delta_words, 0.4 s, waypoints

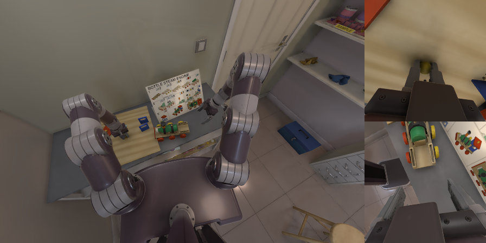R 126 668 449, -48 87 -8, -17 -1 99, 94. L -416 817 370, 1 100 -1, 87 0 50, 24. Base. Camera 837, 0 85 52, 100 0 0

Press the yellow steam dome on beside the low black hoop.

R right 0 L up 39 away 1 cw 2 close 10 B500500500
